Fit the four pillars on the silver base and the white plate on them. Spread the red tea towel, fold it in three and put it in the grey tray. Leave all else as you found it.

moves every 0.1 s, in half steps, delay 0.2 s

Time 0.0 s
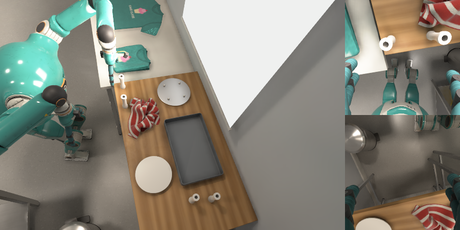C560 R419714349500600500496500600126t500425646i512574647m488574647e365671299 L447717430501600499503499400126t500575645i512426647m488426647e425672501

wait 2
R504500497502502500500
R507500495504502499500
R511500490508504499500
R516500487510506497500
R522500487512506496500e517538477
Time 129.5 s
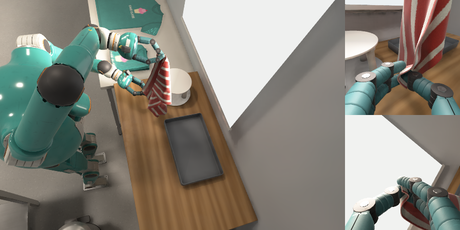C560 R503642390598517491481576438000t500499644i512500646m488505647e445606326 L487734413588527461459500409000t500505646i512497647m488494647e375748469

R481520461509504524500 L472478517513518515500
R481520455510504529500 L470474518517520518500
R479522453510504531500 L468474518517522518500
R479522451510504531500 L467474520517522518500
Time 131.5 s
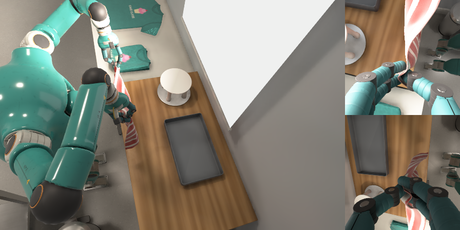C560 R475678344524597507408525471000t500499644i512501647m488504646e451625266 L451699429523592468409509460000t500505646i512497647m488494647e398680501

R477534471509504526500 L477468503517514516500e523450488
R482526478508502522500 L481476504512512513500e515458489
R487518483505502515500 L487484503509508508500e509472494
R493510493502502509500 L494492501505504503500e505484497
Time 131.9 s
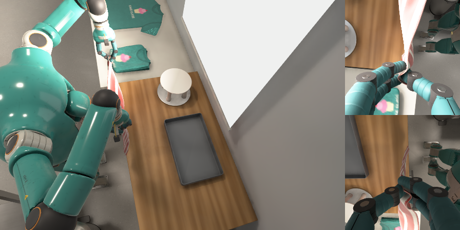C560 R469687337503599514403506475000t500499644i512501647m488504646e448632256 L445692430509597480404503472000t500505646i512498647m488494647e405670498

hold
R500498500
hold
hold
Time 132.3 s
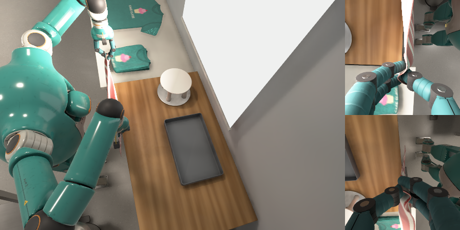C560 R467689335496598517403500476000t500499644i512501647m488504646e447635254 L443689430505599484403501476000t500505646i512498647m488494647e407666497

hold
hold
hold
hold
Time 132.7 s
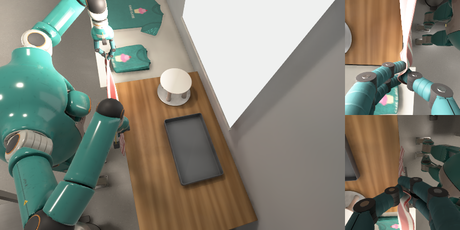C560 R467689334495598517403500476000t500499644i512501647m488504646e447635254 L443689430505599484403501476000t500505646i512498647m488494647e407666497

hold
hold
hold
hold
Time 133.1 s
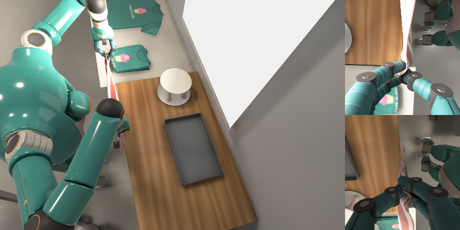C560 R467689334495598517403500476000t500499644i512501647m488504646e447635254 L443689430505599483403501476000t500504646i512498647m488494647e407666497

hold
hold
hold
hold
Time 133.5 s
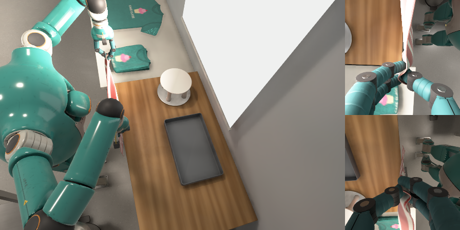C560 R467689335496598517403500476000t500499644i512501647m488504646e447635254 L443689430505599483403501476000t500504646i512498647m488494647e407666497

hold
hold
hold
hold
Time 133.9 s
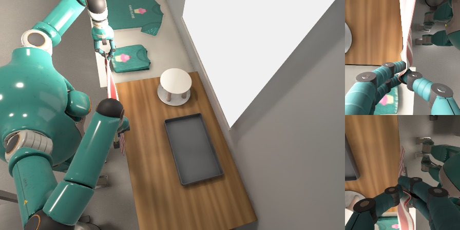C560 R467689335496598517403500476000t500499644i512501647m488504646e447635254 L443689430505599483403501476000t500504646i512498647m488494647e407666497

hold
hold
hold
hold
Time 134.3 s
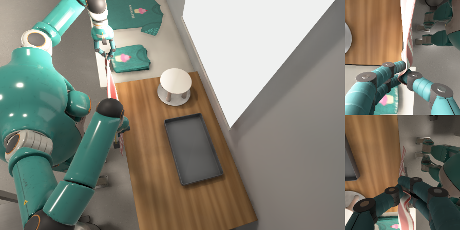C560 R467689335495598517403500476000t500499644i512501647m488504646e447635254 L443689430505599483403501476000t500504646i512498647m488494647e407666497

hold
hold
hold
hold
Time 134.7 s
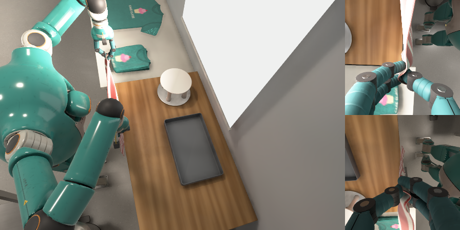C560 R467689335495598517403500476000t500499644i512501647m488504646e447635254 L443689430505599483403501476000t500504646i512498647m488493647e407666497

hold
hold
hold
hold
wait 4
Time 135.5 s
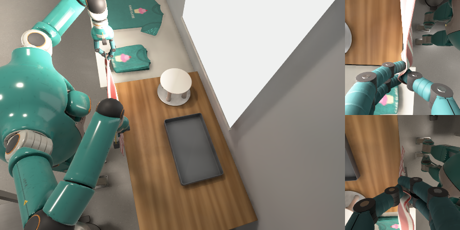C560 R467689335496598517403500476000t500499644i512501647m488504646e447635254 L443689430505599483403501476000t500504646i512498647m488493647e407666497

hold
hold
hold
hold
hold
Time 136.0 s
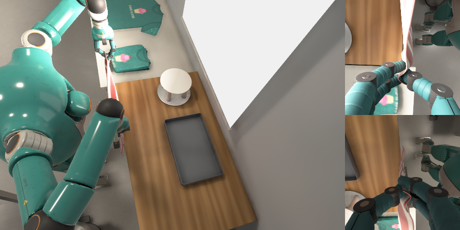C560 R467689335496598517403500476000t500499644i512501647m488504646e447635254 L443689430505599483403501476000t500504646i512498647m488493647e407666497

hold
hold
hold
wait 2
R500524500 L498524500500500502500e487500505
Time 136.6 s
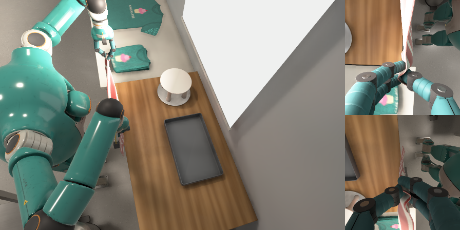C560 R467689335496598517403500476000t500499644i512501647m488504646e447635254 L443689430505599483403501476000t500504646i512498647m488493647e407666497

R498548500499498504500 L496548499499500504500e475502511
R496568499499498506500 L494568499499502504500e477516512
R496578501499500506500 L495578497497502505500e484532509
R494584501499500506500 L495584497e486538507
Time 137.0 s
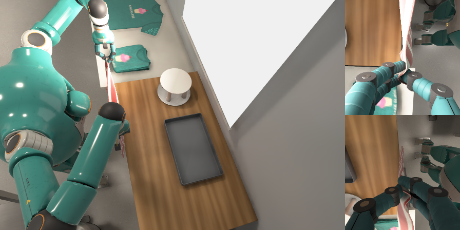C560 R467696334494598516403498475000t500499644i512501647m488504646e448636254 L443696430503599483403499476000t500504646i512498647m488493647e404666498

R496584501498498508500 L495584497499500504500e491540506
R502584500498498508500 L500584500499502506500e495542503
R511582504499500506500 L512582502
R531572508 L529574506
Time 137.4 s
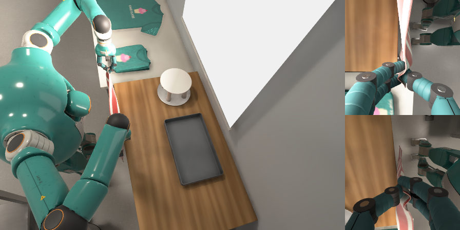C560 R466715335488598515404492474000t500499644i512501647m488504646e453640255 L442715429499598482403495476000t500504646i512498647m488493647e401674500

R548562514502500498500 L549564512500500498500
R564548517504500493500 L564548517501498496500
R574536519502502492500e531512529 L572536519501498494500
R578532520502502492500e530508533 L576532519502498492500
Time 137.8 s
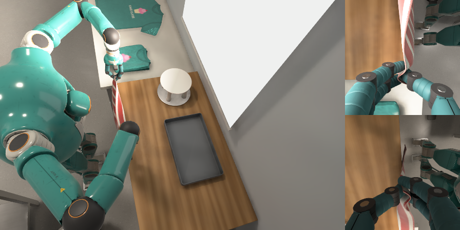C560 R473730337487598515404492474000t500499644i512501647m488504646e461645260 L450730431498598482403494477000t500504646i512498647m488493647e403684499

R575532521504502491500 L576532519
R568532518502502490500 L570534518501500494500
R558534516502502492500 L558536514503500495500
R548536514504502491500 L551536512
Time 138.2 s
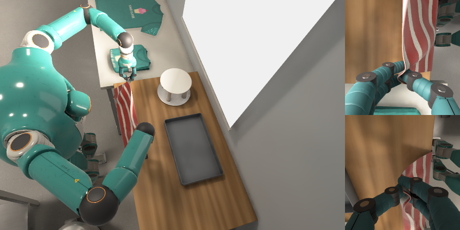C560 R490737341494598517403498475000t500499644i512501647m488504646e468648267 L466737435502598482403498476000t500504646i512498647m488493647e409689496

R543538511504500491500 L547538512
R539540510502500490500 L543540511
R536540511502500490500e516516522 L541542510
R537540510502500490500 L541542510
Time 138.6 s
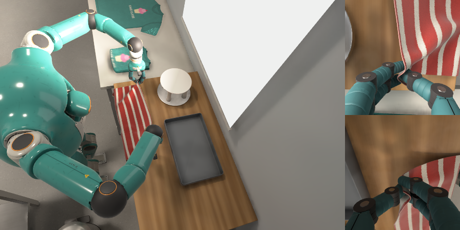C560 R501746343499598518403504475000t500499644i512501647m488504646e472653272 L477746438504599483403500476000t500504646i512498647m488493647e414694493

R535542509502500490500 L539542510
R531538508504500491500 L533540509
R525530505504502493500 L529532508
R514516503 L516516503
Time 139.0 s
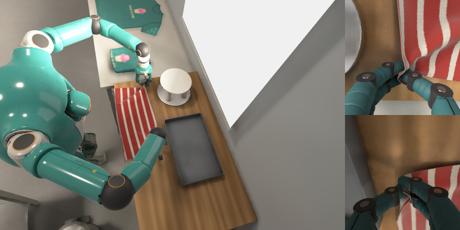C560 R508755346506598519404511475000t500499644i512501647m488504646e476658276 L486755440504599483403499476000t500504646i512498647m488493647e418698489

R504506501500500498500 L504504501
hold
R500500500
hold
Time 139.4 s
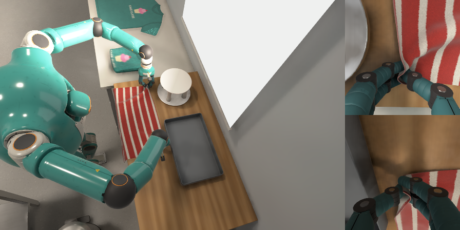C560 R511758346509597521404514476000t500499644i512501647m488504646e477661278 L489758441504599483403500476000t500504646i512498647m488493647e420700486

hold
hold
hold
hold
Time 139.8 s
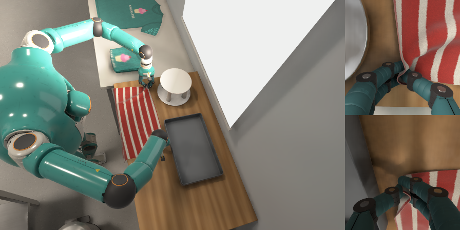C560 R511758346509597520404514476000t500499644i512501647m488504646e477661278 L489758441504599483403500476000t500504646i512498647m488493647e420700487

hold
hold
hold
hold
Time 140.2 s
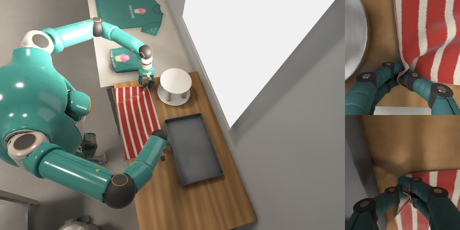C560 R511758346509597520404514476000t500499644i512501647m488504646e477661278 L489758441504599483403500476000t500504646i512498647m488493647e420700487

hold
hold
hold
hold
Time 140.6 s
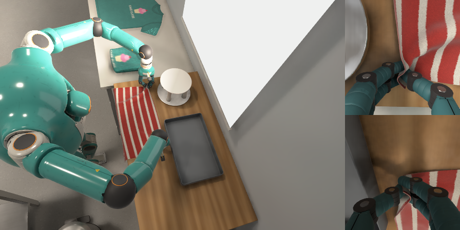C560 R511758346509597520404514476000t500499644i512501647m488504646e477661278 L489758441504599483403500476000t500504646i512498647m488493647e420700487

hold
hold
hold
hold
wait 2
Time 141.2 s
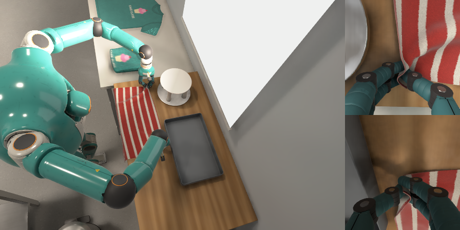C560 R511758346509597520404514476000t500499644i512501647m488504646e477661278 L489758441504599483403500476000t500504646i512498647m488493647e420700487

hold
hold
hold
hold
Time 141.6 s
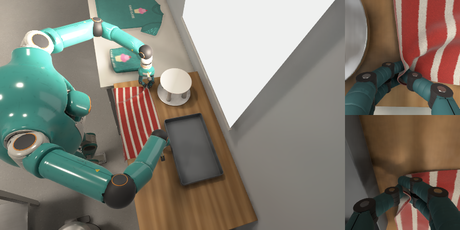C560 R511758346509597520404514476000t500499644i512501647m488504646e477661278 L489758441504599483403500476000t500504646i512498647m488493647e420700487

hold
hold
hold
hold
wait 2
